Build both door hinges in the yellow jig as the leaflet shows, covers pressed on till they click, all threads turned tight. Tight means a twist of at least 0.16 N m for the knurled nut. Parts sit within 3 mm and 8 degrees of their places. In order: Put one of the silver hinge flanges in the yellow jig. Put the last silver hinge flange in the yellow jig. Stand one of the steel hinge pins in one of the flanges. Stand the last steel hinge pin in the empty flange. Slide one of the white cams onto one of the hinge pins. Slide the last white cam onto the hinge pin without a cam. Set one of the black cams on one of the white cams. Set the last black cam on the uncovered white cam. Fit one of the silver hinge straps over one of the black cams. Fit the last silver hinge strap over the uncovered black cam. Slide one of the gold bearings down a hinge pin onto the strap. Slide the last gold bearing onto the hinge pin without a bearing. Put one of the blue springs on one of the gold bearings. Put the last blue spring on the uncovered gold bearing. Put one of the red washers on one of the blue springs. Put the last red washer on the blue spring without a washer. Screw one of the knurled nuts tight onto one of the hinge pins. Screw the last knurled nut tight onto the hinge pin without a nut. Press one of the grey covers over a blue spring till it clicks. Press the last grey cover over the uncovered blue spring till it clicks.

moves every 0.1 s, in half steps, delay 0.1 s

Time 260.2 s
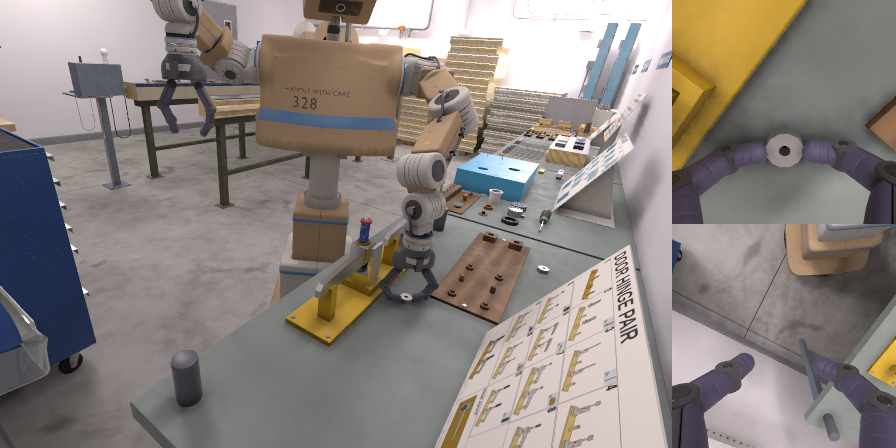C524 R424544447500600500599500486050t500467646i500533647e390465490 L551625413500600500599500513024t500521629i500481629e570526456

L502462506
L502450506i500507498e514462498
L501434504e514450498
L501422504
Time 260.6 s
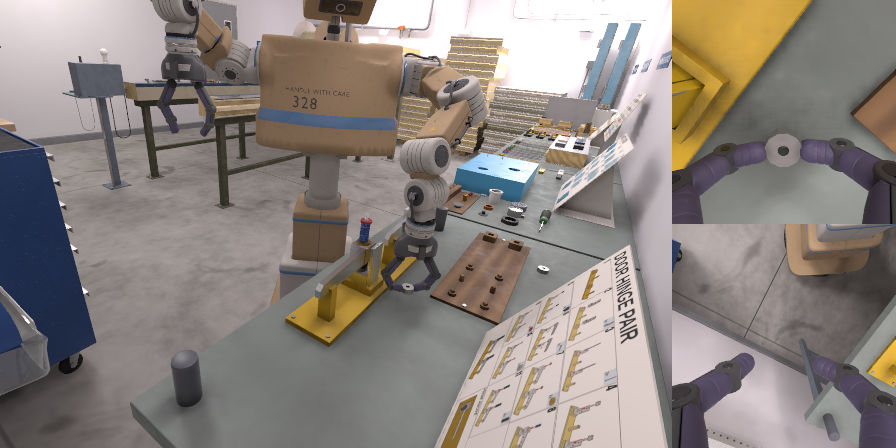C524 R424544447500600500599500486050t500467646i500533647e390465490 L551617413500600499599500513023t500520629i500480630e573520455

L500412506
L496410508500496500500
L492416509500476500500
L485424513503454501500
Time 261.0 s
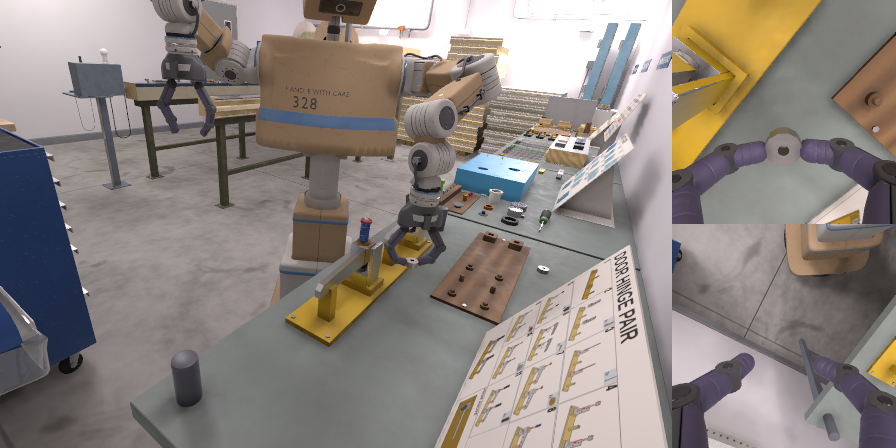C524 R424544448500600500599500486050t500467646i500533647e390465490 L550597414500600499598500520023t500520629i500480630e578506456

L480434515503436501500e490462503
L474436517500422500500e482456504
L468444519500418500500e478458505
L465448522501416502500e479458507
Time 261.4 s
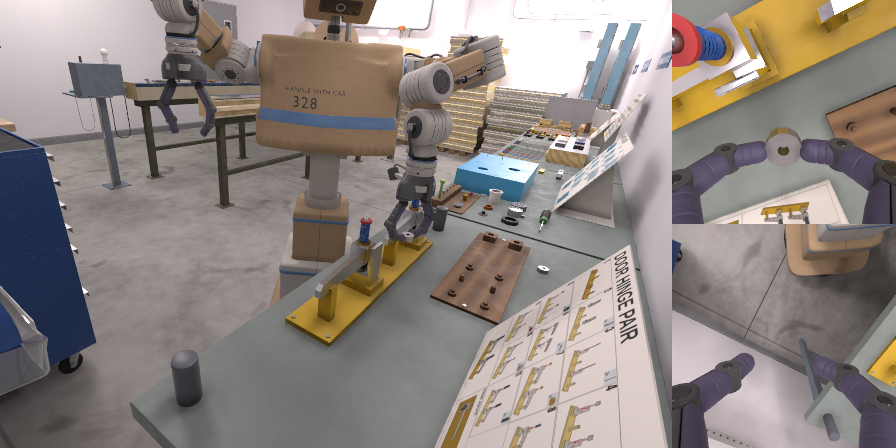C524 R424544447500600500599500486050t500467646i500533647e390465490 L545586416500600499580500560023t500520629i500480630e578499456

L462452525501416502500e473460507
L456454527500416500500e468468506
L452460528500422500500e468480504
L450464526501434502500e464478505
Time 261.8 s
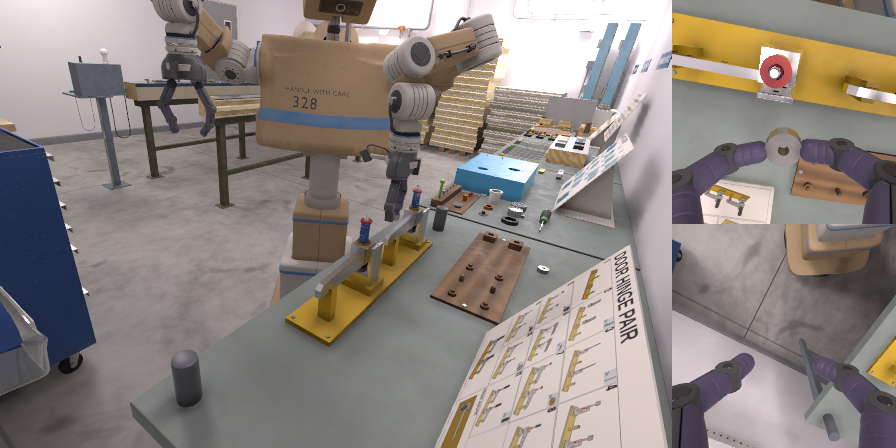C524 R424544448500600500599500486050t500467646i500533647e390465490 L536576421500600499531501595023t500520629i500480630e574491458

L459472523501458502500e470482505
L471480520500480500500
L485488513
L497494505
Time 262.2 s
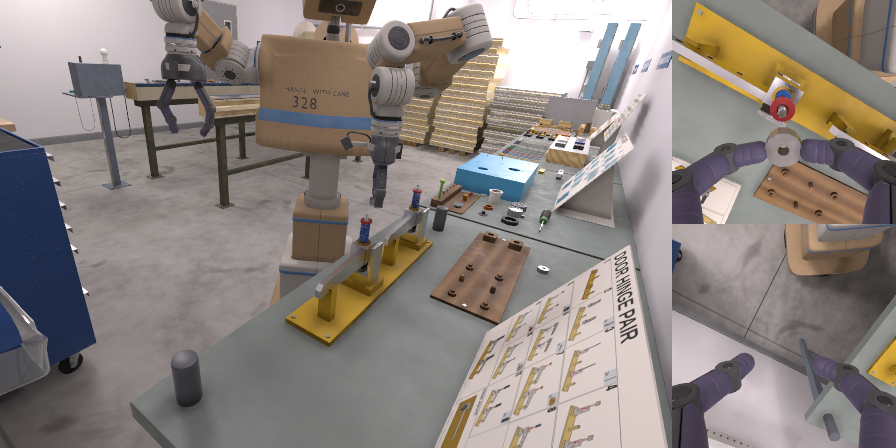C524 R424544448500600500599500486050t500467646i500533647e390465490 L528572425500600499505501600023t500520629i500480630e568487459

hold
hold
hold
hold
L495504504501500504500
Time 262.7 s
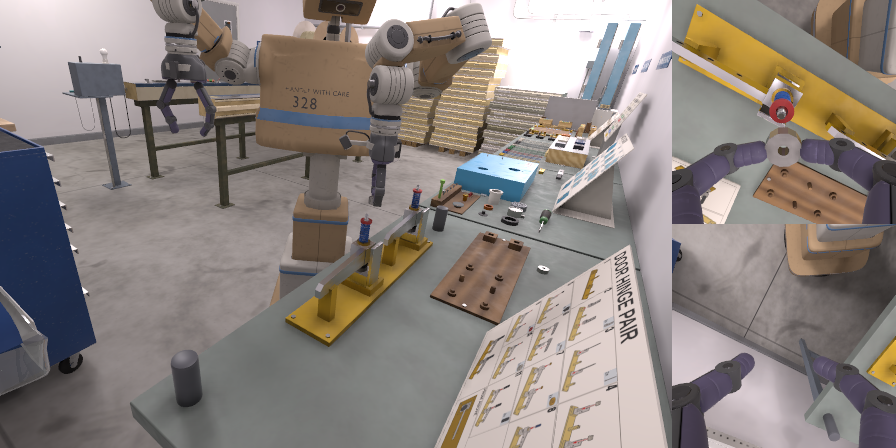C524 R424544448500600500599500486050t500467646i500533647e390465490 L528571425500600499505501600023t500520629i500480630e568487459

L488510502502500506500
L486514502502500506500
L490514501500500506500
L494514502
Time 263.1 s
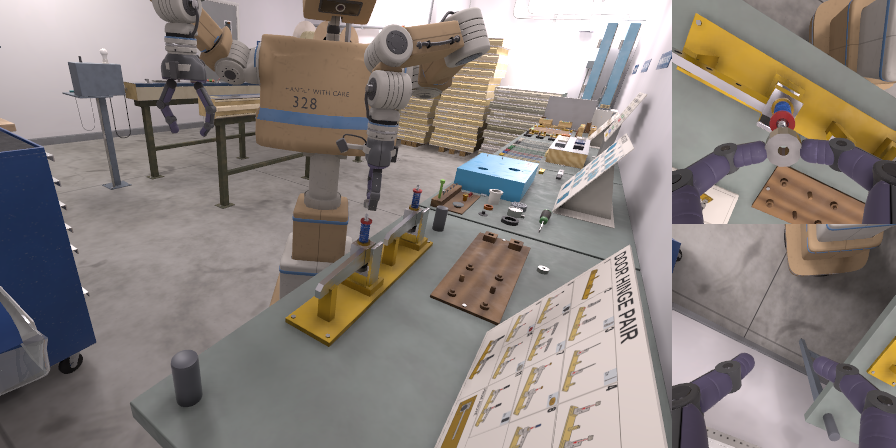C524 R424544447500600500599500486050t500467646i500533647e390465490 L525574425497600500505500600023t500520629i500480630e567489459

L499512503
L501506504
L501500504
hold
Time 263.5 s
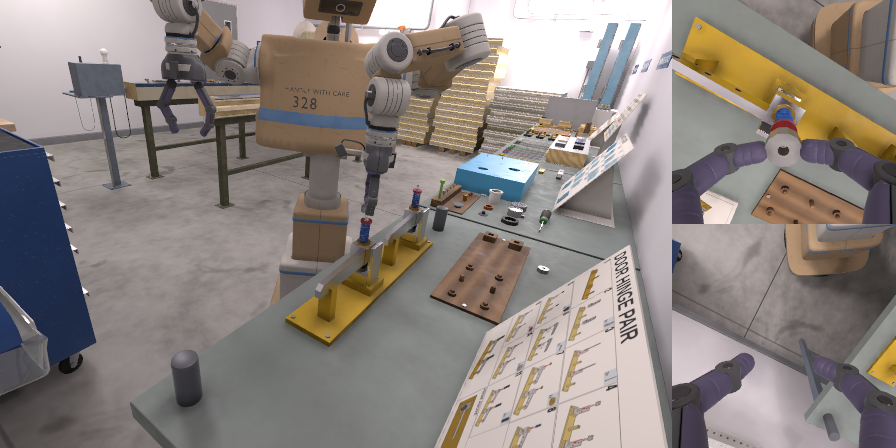C524 R424544448500600500599500486050t500467646i500533647e390465490 L524577425496600500505500600023t500520629i500480630e568491458

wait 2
L503498503t500496499i500508497
L503500501502500499500
L503502501
L503502503
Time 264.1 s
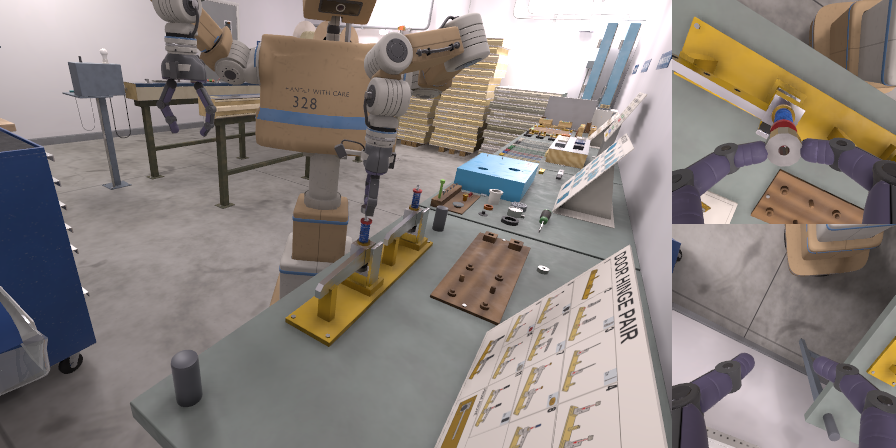C524 R424544448500600500599500486050t500467646i500533647e390465490 L524577425496600501505499600023t500520630i500481630e568491458

L503502503
L503504503
L501504504
L501504504
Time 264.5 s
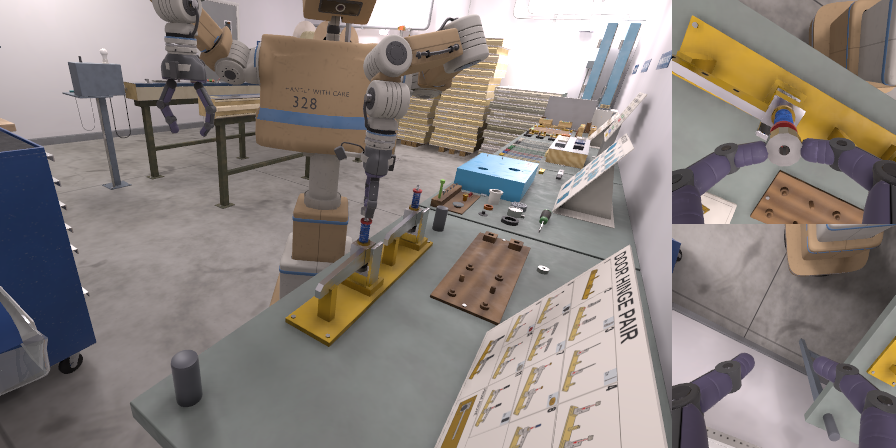C524 R424544448500600500599500486050t500467646i500533647e390465490 L524578425496600501505499600023t500520630i500481630e567492458

L501506504
L503506503
hold
hold
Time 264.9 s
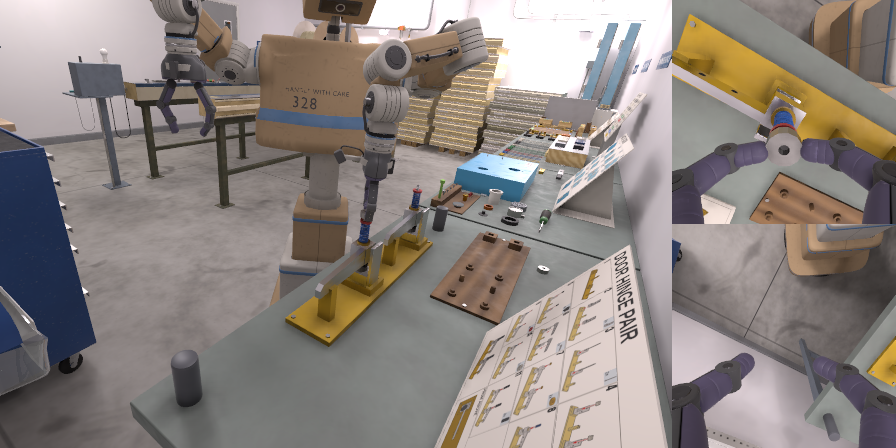C524 R424544447500600500599500486050t500467646i500533647e390465490 L524580425496600501505499600023t500520630i500481630e567493457

hold
L503498503498526501500
L503498503498558501500
L501498504499588498500e475482506
L501498502499608496500
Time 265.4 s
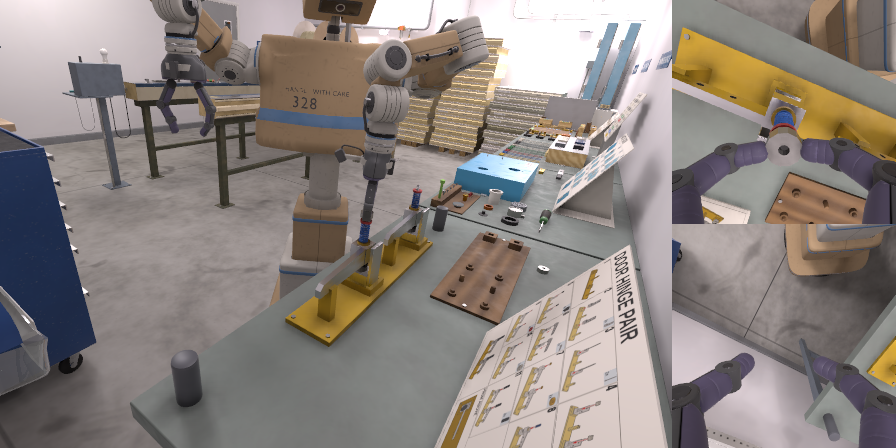C524 R424544448500600500599500486050t500467646i500533647e390465490 L525580425496600501524500597023t500520630i500481630e567492458

L501498502497620499500
L501498504496622499500
L504498505496622499500
L504498505497618499500
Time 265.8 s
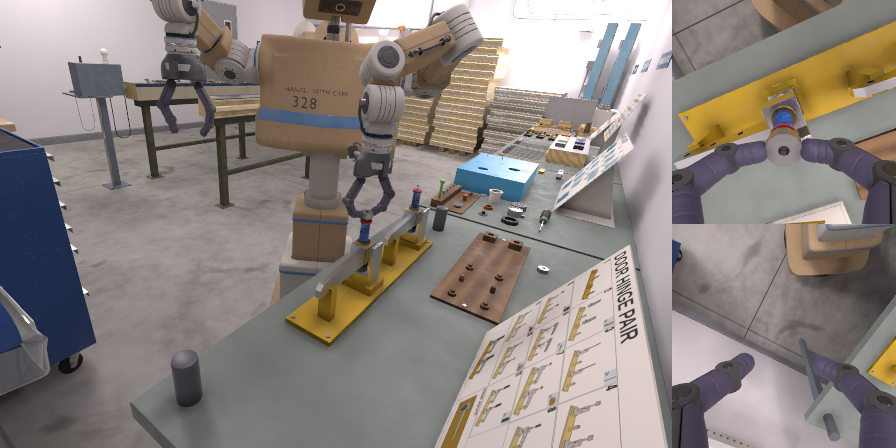C524 R424544448500600500599500486050t500467646i500533647e390465490 L524580425499600501588500548023t500520630i500481630e562487459

L503498503498620501500e494496502
L501498504498622501500e504504499
L503498503498620501500e501506497
L503498503500620500500
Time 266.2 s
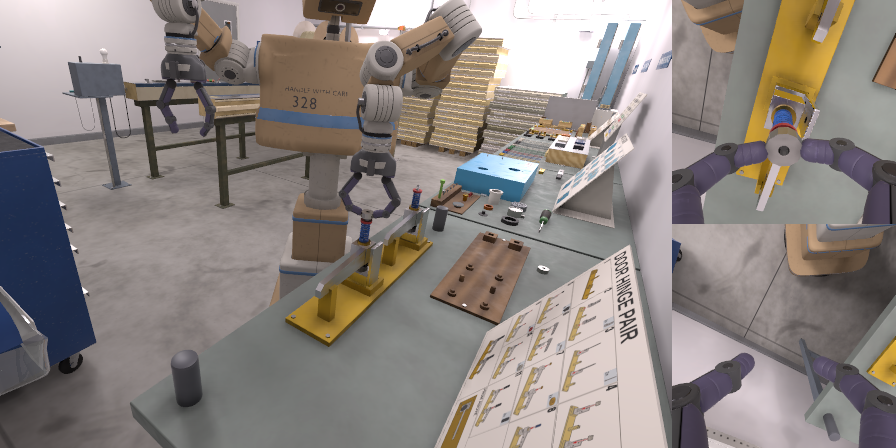C524 R424544448500600500599500486050t500467646i500533647e390465490 L524580425500600500593500464023t500520630i500481630e562485460

L503498503500620500500e496502499
L501498504500620500500e499506498
L503498503500620500500e499506498
L501498504500620500500e497506499
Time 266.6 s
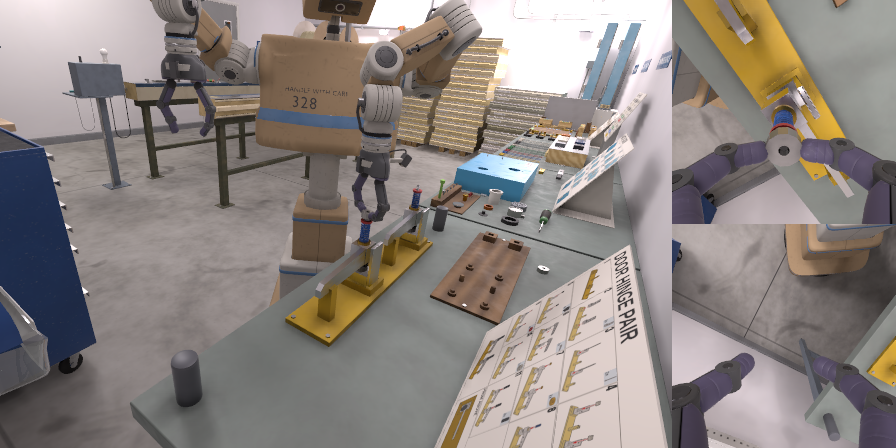C524 R424544448500600500599500486050t500467646i500533647e390465490 L524580425500600500532500405023t500520630i500481630e562485460

L501498504500622500500
L503498503500622500500e496502499
L503498503500620500500e501506497
L503498503500622500500e501506497
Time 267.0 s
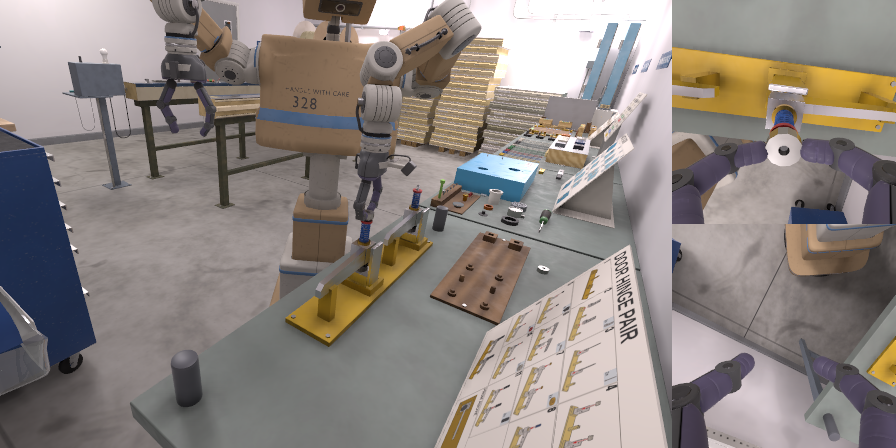C524 R424544448500600500599500486050t500467646i500533647e390465490 L524580425500600500448500414023t500520630i500481630e561485461

L503498503500620500500e497504499
L503498503500620500500
L503498503500620500500e498502501
L503498503500622500500e501508497
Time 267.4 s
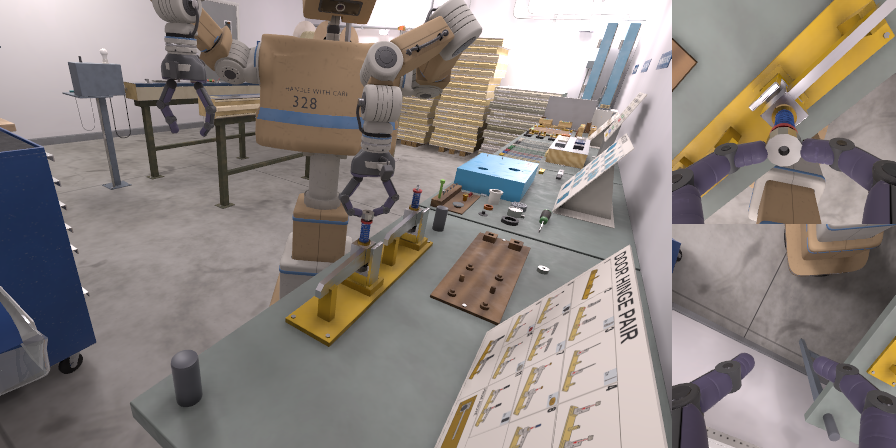C524 R424544447500600500599500486050t500467646i500533647e390465490 L525580425500600500401500484023t500520630i500481630e561484461

L503498501500620500500
L503498501500618500500
L503498503500598500500
L503498503500576500500
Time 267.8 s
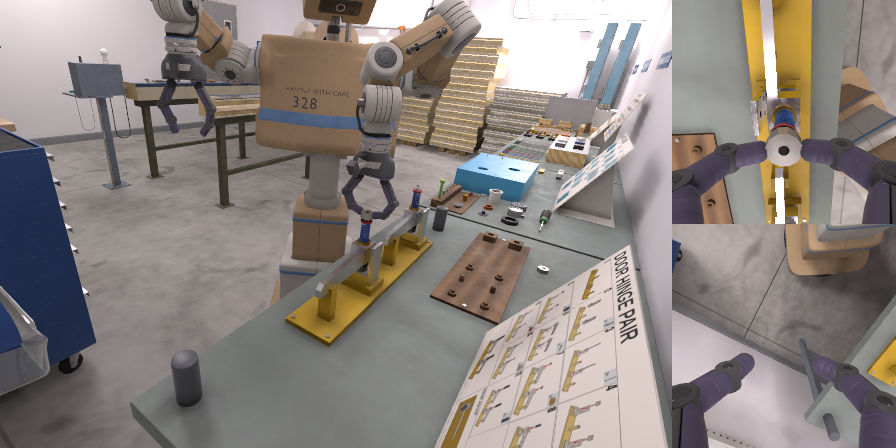C524 R424544447500600500599500486050t500467646i500533647e390465490 L525580425500600500424501565023t500520630i500481630e560483461

L503498501500542500500
L503498501501516502500
hold
hold
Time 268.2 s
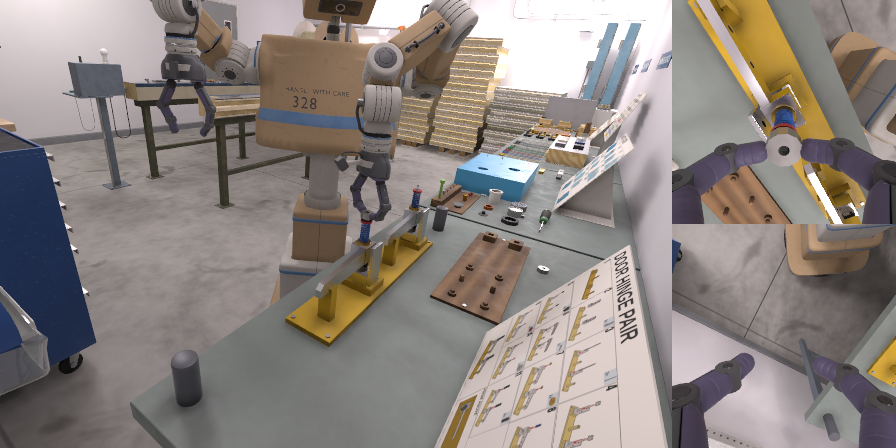C524 R424544448500600500599500486050t500467646i500533647e390465490 L525580425500600500452500588023t500520630i500481630e559481462

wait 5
Lt500497499i500504498
Lt500499500i500501500
Lt500502500i500498500
Lt500505500i500496500
L503500503
Li500497500
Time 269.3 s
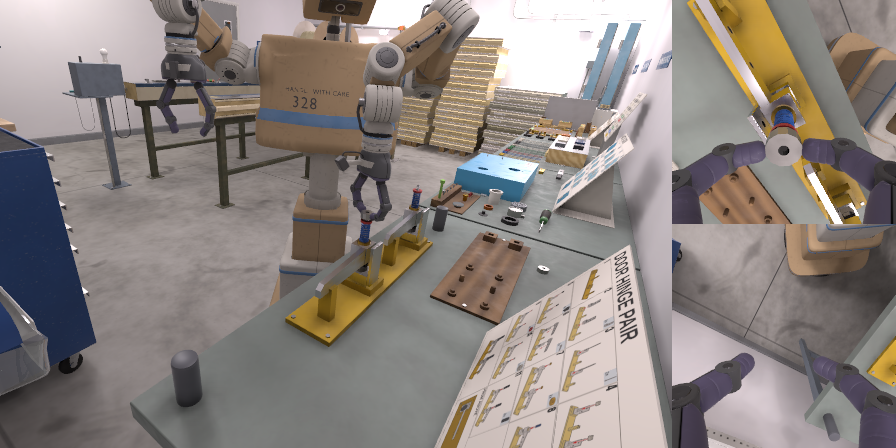C524 R424544448500600500599500486050t500467646i500533647e390465490 L525580425500600500452500588029t500523630i500478630e560482462

hold
hold
L503496501500486500500
L503498501500460500500
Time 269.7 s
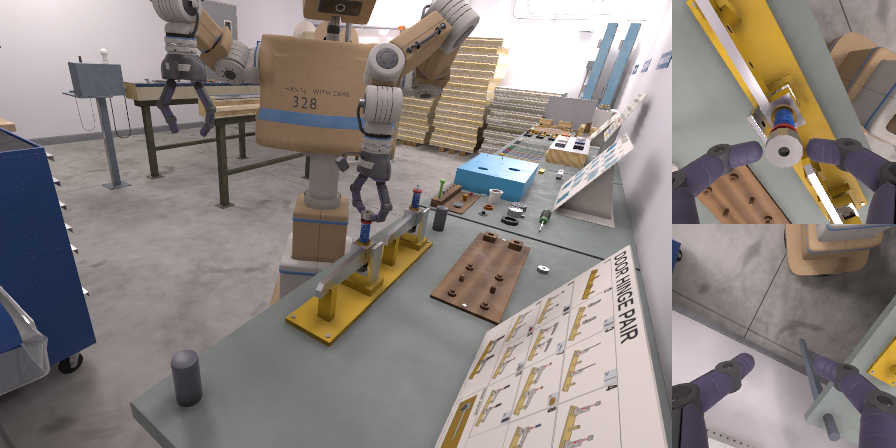C524 R424544448500600500599500486050t500467646i500533647e390465490 L525580425500600500451500587033t500525630i500476630e560482462

L501498504498430501500
L501498504497404499500
L503500503499386498500
L503500503500380500500
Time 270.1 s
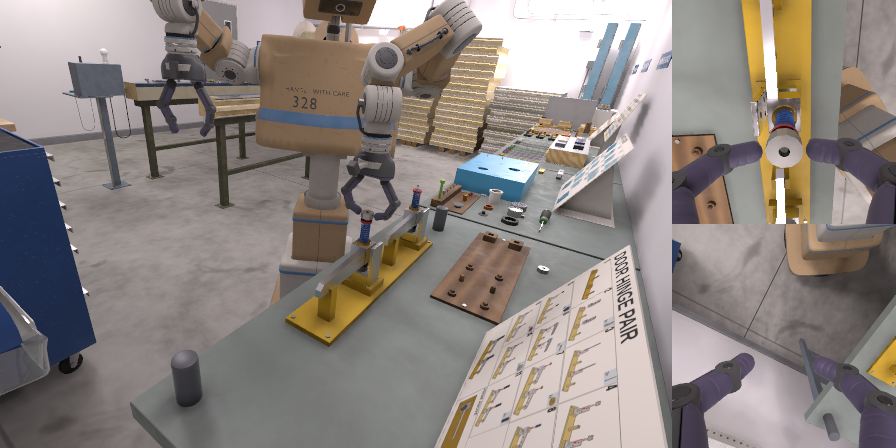C524 R424544448500600500599500486050t500467646i500533647e390465490 L525580425500600499408501539033t500525630i500476630e562485460

L501500504500380500500
L501498504500380500500
L503498503500380500500
L503498503500382500500
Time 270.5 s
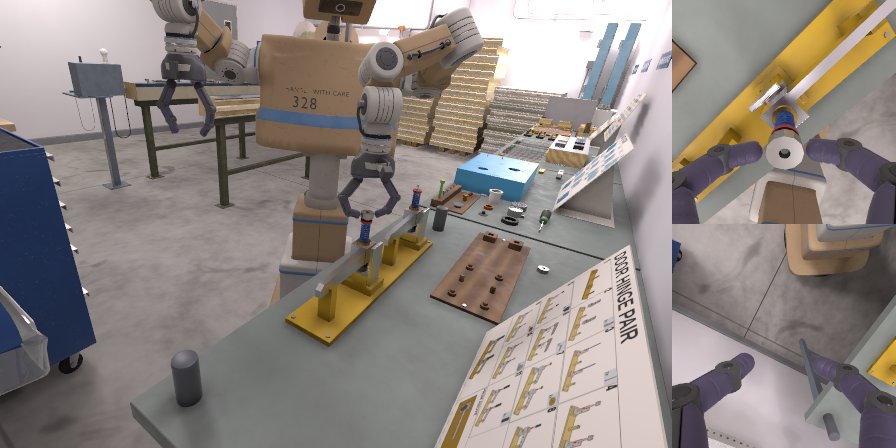C524 R424544447500600500599500486050t500467646i500533647e390465490 L525581425500600500407500465033t500525630i500476630e563489459

L501500504500382500500e498520494
L503498503500382500500e497510497
L503498503500378500500e496504499
L503498503498378501500e494500500
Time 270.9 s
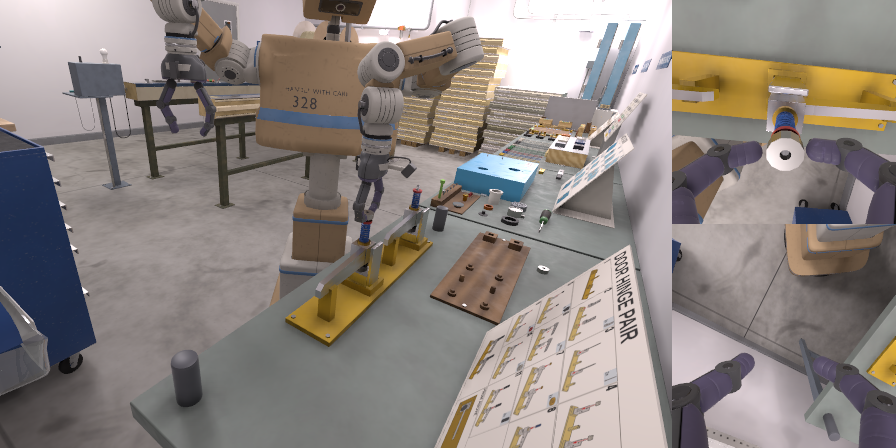C524 R424544447500600500599500486050t500467646i500533647e390465490 L525581425500600500466500406033t500525630i500476630e565493457

L501498504499380498500
L503496501500382500500e491504499
L501498504500382500500e496498501
L503498503498382501500e498498501
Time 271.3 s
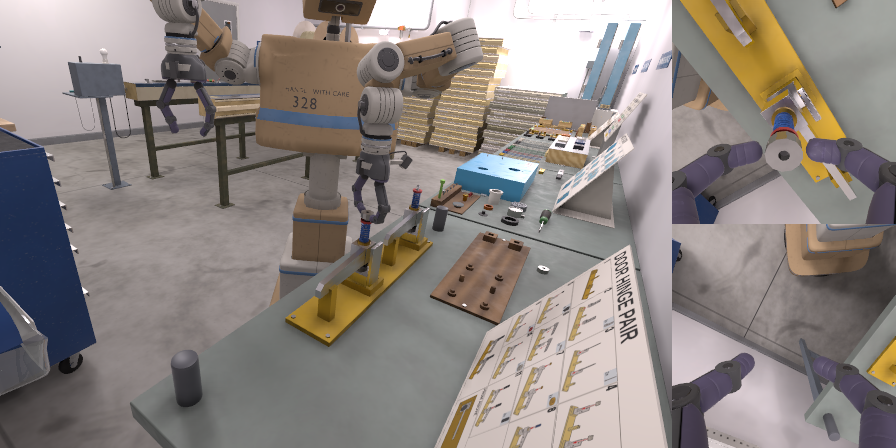C524 R424544447500600500599500486050t500467646i500533647e390465490 L525581425500600500550500413033t500525630i500476630e565493457

L503498503498380501500e497504499
L503498503500380500500e498500501
L501498504500382500500
L501496502500382500500e496504499
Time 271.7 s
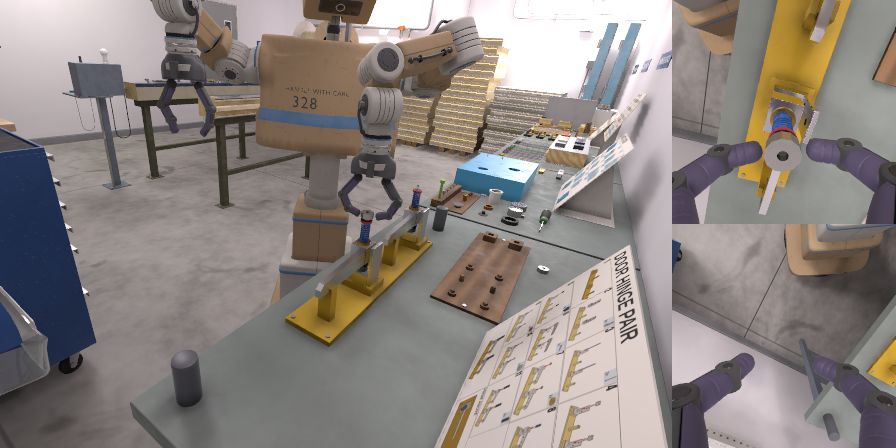C524 R424544448500600500599500486050t500467646i500533647e390465490 L525581425501600500598499481033t500525630i500476630e565493458

L503498503500380500500e496498501
L503498503498380501500e498498501
L503498503498390501500e500502500
L503496503500414500500
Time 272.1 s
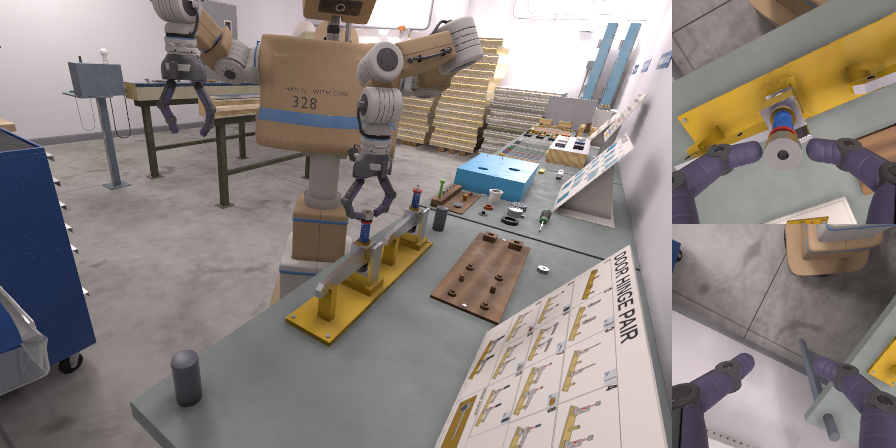C524 R424544448500600500599500486050t500467646i500533647e390465490 L525581425501600499578500563033t500525630i500476630e564493458

L503498503500442500500e494502500
hold
hold
L503496503501500502500
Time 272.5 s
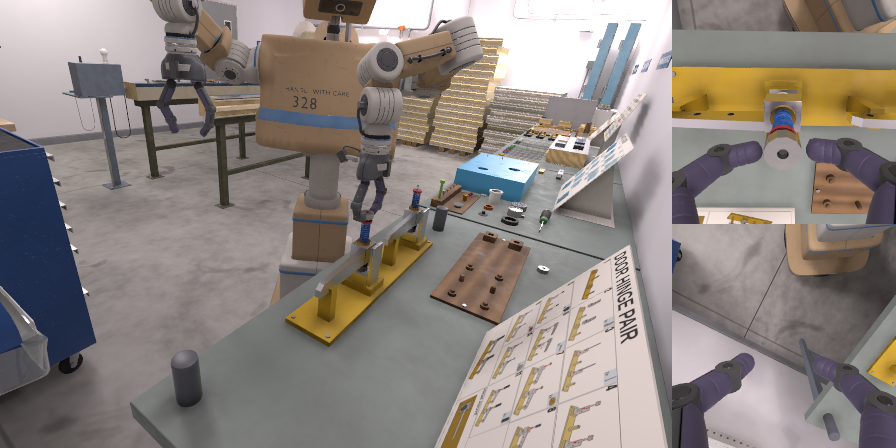C524 R424544447500600500599500486050t500467646i500533647e390465490 L525581425501600500552500585033t500525630i500476630e564493458

hold
hold
Lt500493500i500510500
L501498504
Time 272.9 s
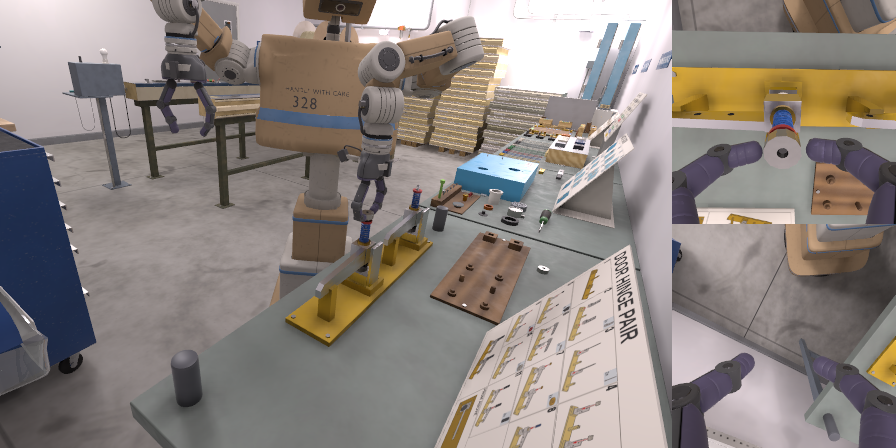C524 R424544447500600500599500486050t500467646i500533647e390465490 L525581425500600500552500585033t500525630i500476630e565493458

Li500505500
L501498504500506500500t500500499i500503498
L503498503500526500500t500494496i500512493
L503498503498554501500t500489493i500520488
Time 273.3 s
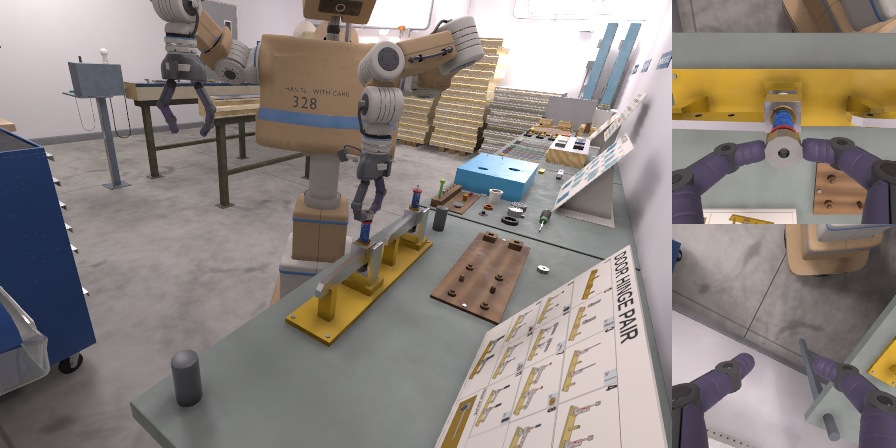C524 R424544448500600500599500486050t500467646i500533647e390465490 L525581425500600500556500583024t500521630i500480631e565493458

L501498504498584501500t500487492i500521487
L501498504500608500500t500487493i500522488
L501496504500618500500e480476509
L501496504500620500500
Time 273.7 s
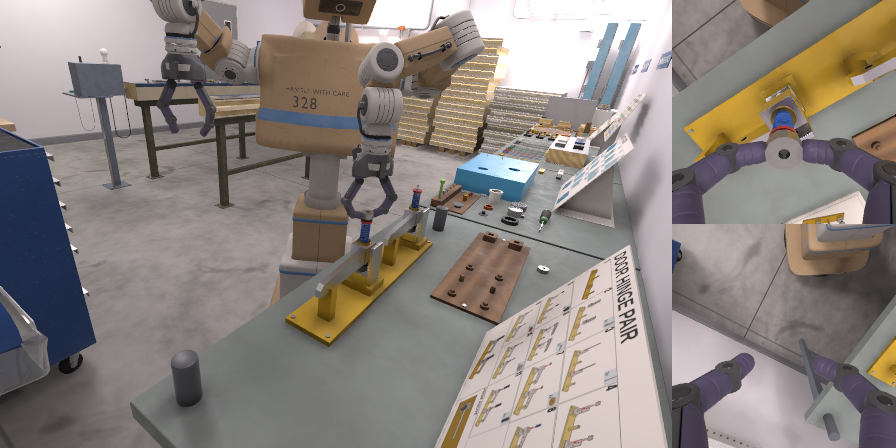C524 R424544448500600500599500486050t500467646i500533647e390465490 L525581425500600500594500533022t500520629i500482630e564490458

L503496503500620500500
L503496501500620500500e490492503
L501498502500620500500e494502500
L501498502500618500500e497506499
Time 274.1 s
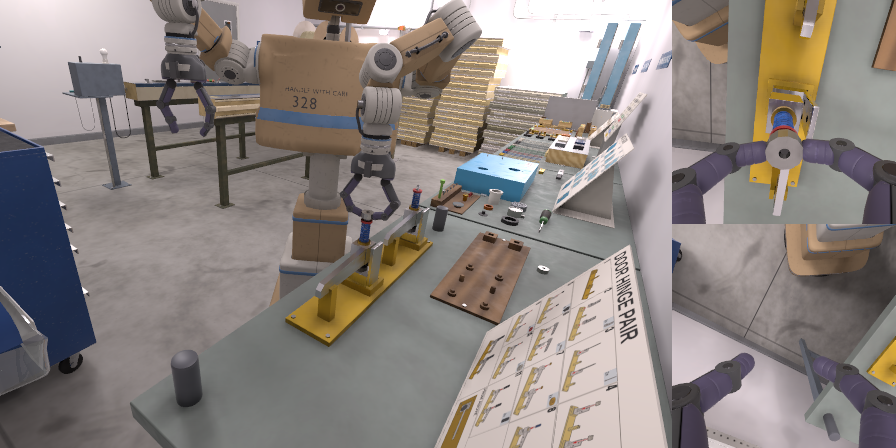C524 R424544448500600500599500486050t500467646i500533647e390465490 L525581425500600500587499450021t500520629i500482630e562486460

L503498503500620500500
L503498503500622500500e498500501
L503498503500618500500e499506498
L503498503500618500500e503508497
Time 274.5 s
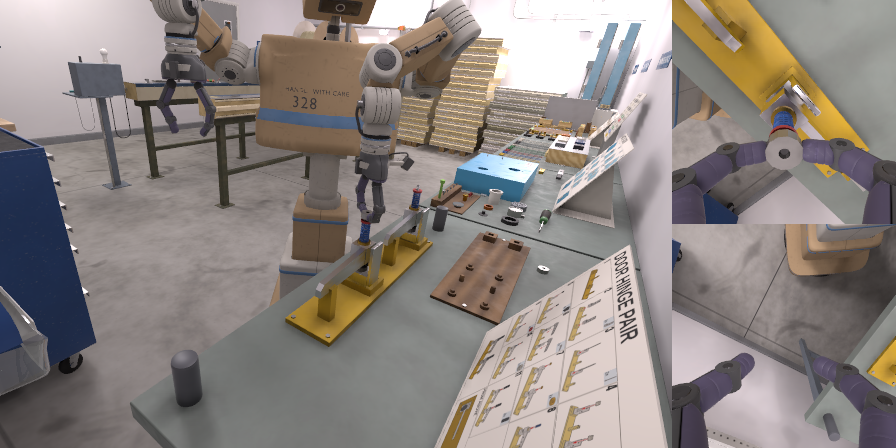C524 R424544448500600500599500486050t500467646i500533647e390465490 L524581425500600499517499401021t500520629i500482630e561485460

L503498503500618500500i500520489
L503498503502622499500e496504499
L501498504502620499500e495508497
L503498501500618500500e497504499
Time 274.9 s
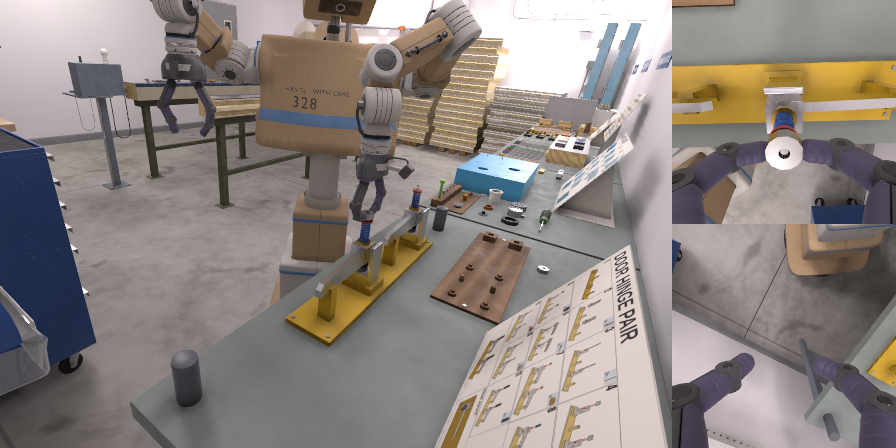C524 R424544448500600500599500486050t500467646i500533647e390465490 L524581425500600500436500423021t500520629i500482630e561485460

L503498501500620500500e497504499
L503498503500620500500e497504499
L503498503500620500500e496502499
L503498503500620500500e496502499
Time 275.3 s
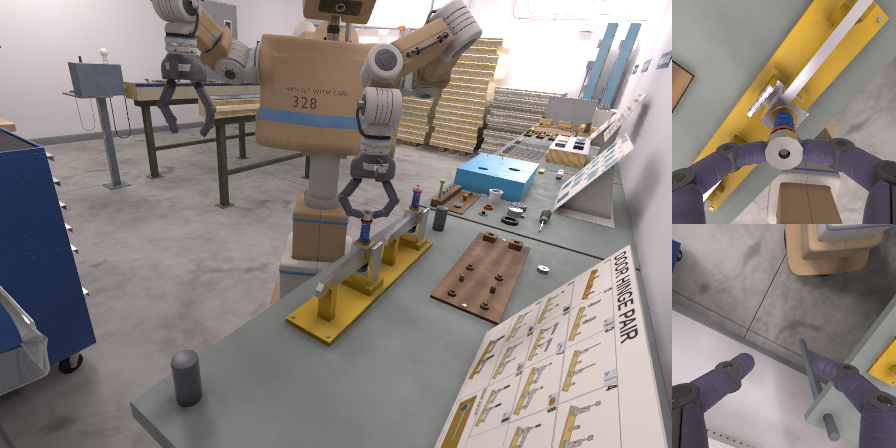C524 R424544448500600500599500486050t500467646i500533647e390465490 L525581425500600500400500499021t500520629i500482630e562486460

L501498502500618500500e496504499
L501498502500614500500
L503498501500600500500
L503498503500574500500
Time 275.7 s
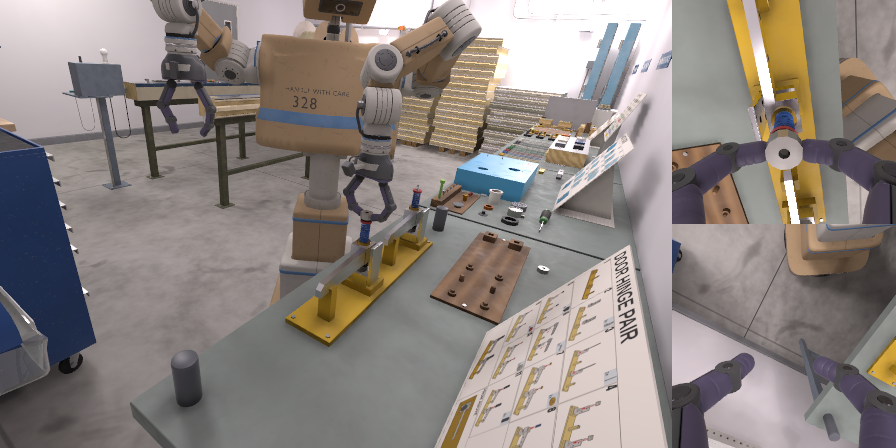C524 R424544448500600500599500486050t500467646i500533647e390465490 L524581425500600500433500574021t500520629i500482630e561485460

L503496503500540500500
L503496503500516500500
hold
hold
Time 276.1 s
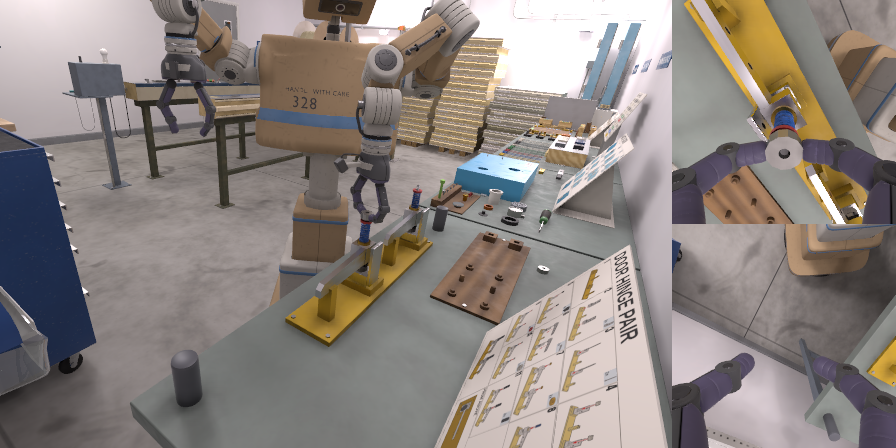C524 R424544447500600500599500486050t500467646i500533647e390465490 L525581425500600500454500589021t500520629i500482630e560483461

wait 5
Lt500494497i500511495
Lt500500499i500501500
Lt500502500i500498500
L501496504t500504500i500496500
Lt500505501i500494500
Lt500505500i500494499
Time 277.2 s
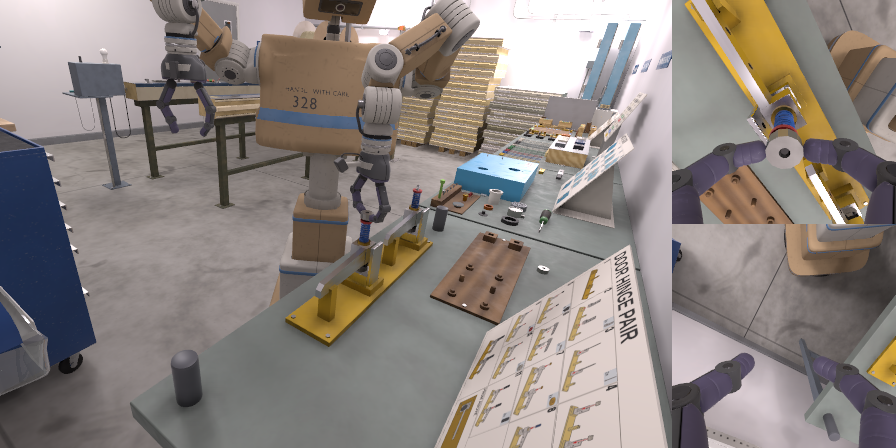C524 R424544448500600500599500486050t500467646i500533647e390465490 L524581425500600500454500589028t500523630i500479631e560483461

Lt500502500i500497500
hold
L503498501500486500500t500499500
L503498501500460500500
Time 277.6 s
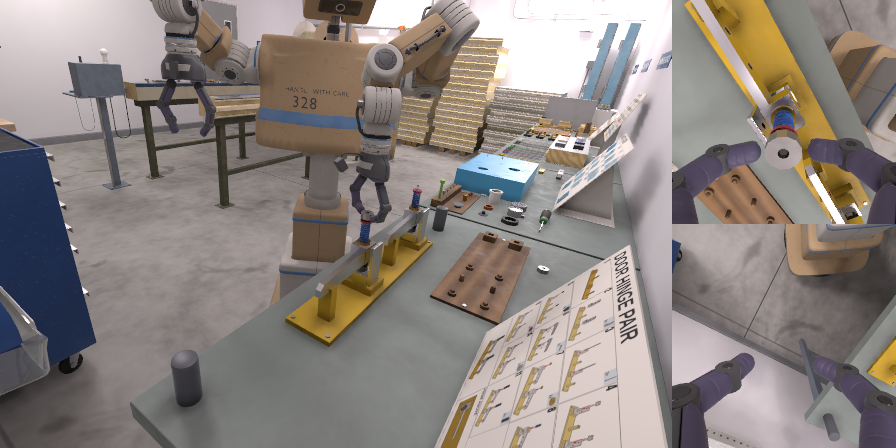C524 R424544448500600500599500486050t500467646i500533647e390465490 L524581425500600500453500588035t500526630i500475631e560483461

L503498503500430500500
L501496504498404501500
L503496503498388501500
L503498503500382500500
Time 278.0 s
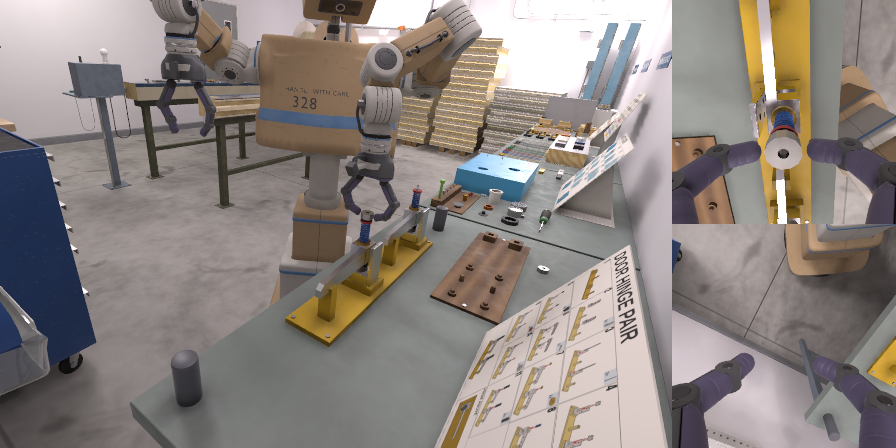C524 R424544448500600500599500486050t500467646i500533647e390465490 L524580425500600499408500540034t500526630i500475631e563487460

L503498503500382500500
L503498503500378500500
L501498504500380500500
L501498504500384500500
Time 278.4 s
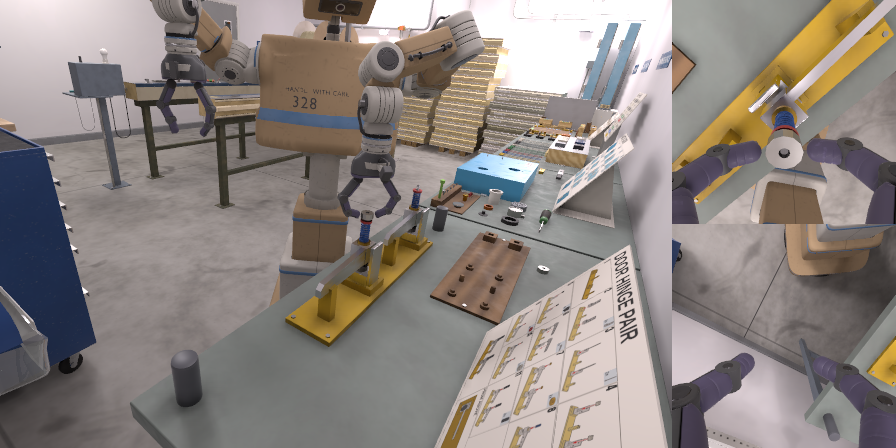C524 R424544447500600500599500486050t500467646i500533647e390465490 L525580425500600500406500466034t500526630i500475631e564490458

L503496501500382500500e495510497
L503498503500380500500e494500500
L501496504500380500500e492498501
L501498504500378500500e496504499
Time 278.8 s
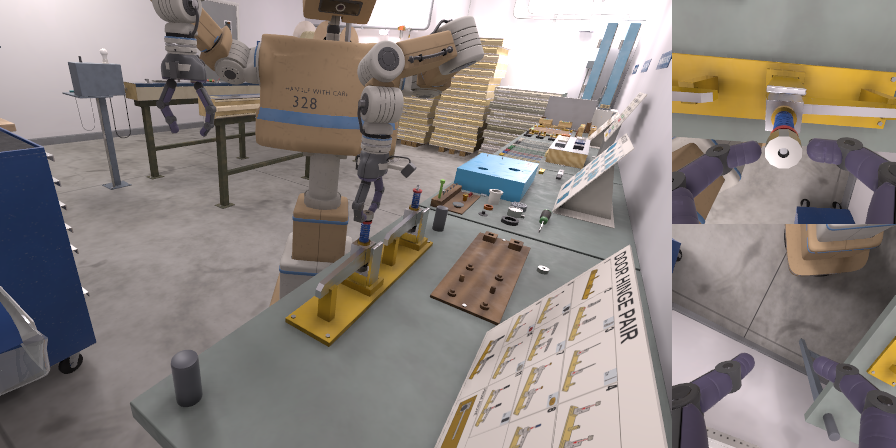C524 R424544447500600500599500486050t500467646i500533647e390465490 L524580425500600500464500407034t500526630i500475631e565493458

L503498503500378500500e496506499
L503498503500382500500e494502500
L503496503500380500500e494500500
L501496504500380500500e496502499
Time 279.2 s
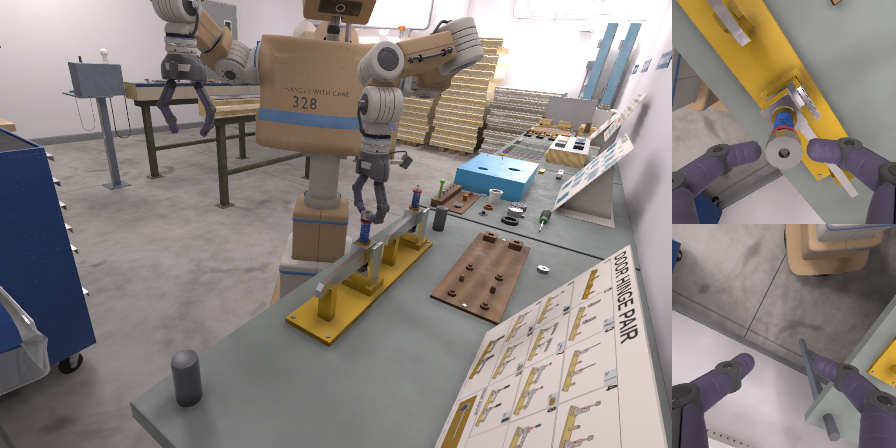C524 R424544447500600500599500486050t500467646i500533647e390465490 L524580425500600500547500412034t500526630i500475631e565493458

L503498503500378500500e496504499
L503498501500382500500e496500501
L503498501498382501500e498500501
L503498503498380501500e497504499
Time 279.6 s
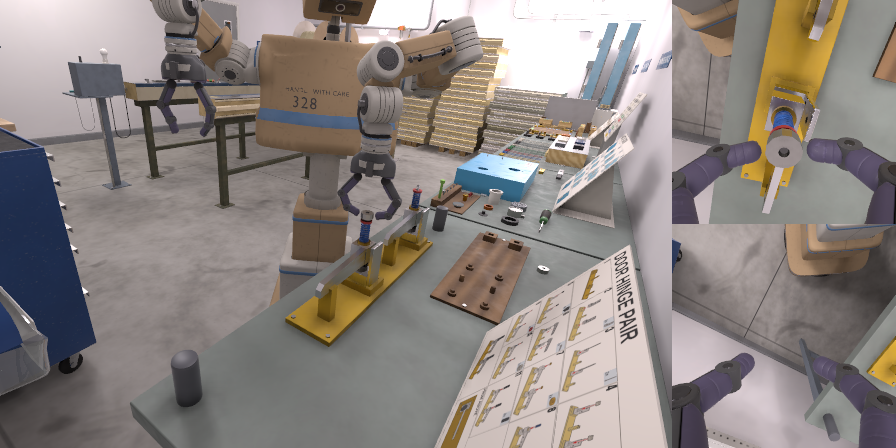C524 R424544447500600500599500486050t500467646i500533647e390465490 L524580425500600500598500479034t500526630i500475631e564493458

L504498505500380500500e496502499
L501498504501382502500e496504499
L501498502500392500500e498502501
L503498503500412500500
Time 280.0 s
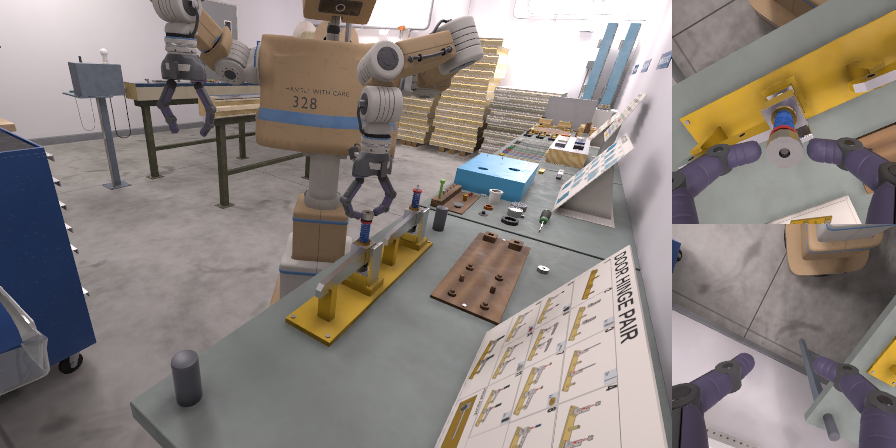C524 R424544448500600500599500486050t500467646i500533647e390465490 L524581425500600500574500567034t500526630i500475631e564493458

L503496503500442500500
L503498503500474500500
hold
hold
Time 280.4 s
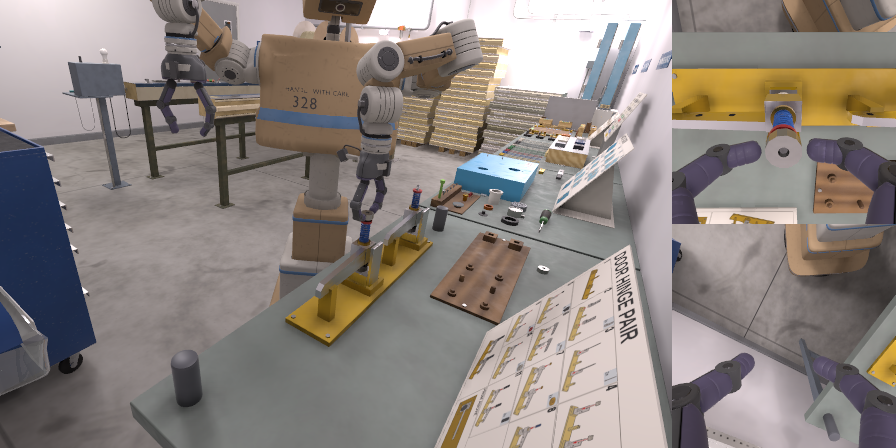C524 R424544447500600500599500486050t500467646i500533647e390465490 L525580425501600500553500585034t500526630i500475631e565494457

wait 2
Lt500489500i500511500
Lt500497499i500506498
Lt500497500i500504500
L501498504498506501500t500501499i500504498
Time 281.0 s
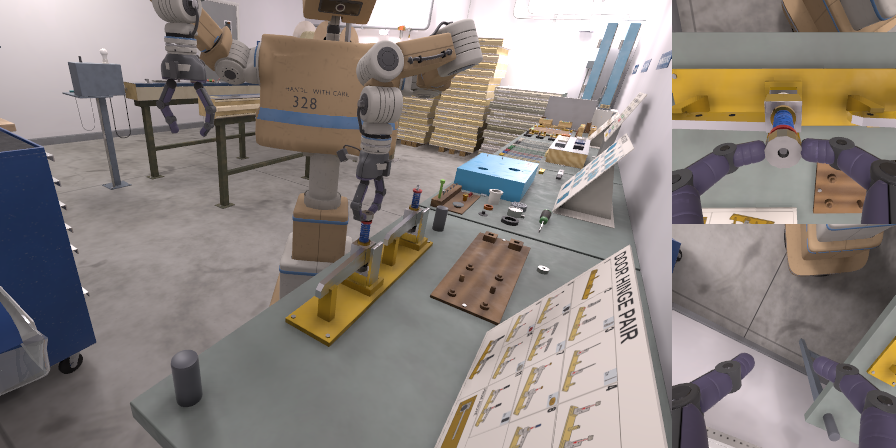C524 R424544448500600500599500486050t500467646i500533647e390465490 L525580425501600500554500584025t500521630i500480631e564494457

L501498504498528501500t500494497i500512495
L503496501500554500500t500489494i500520489
L503496503500584500500t500488493i500520488e492478507
L503496503501606502500t500486493i500521488
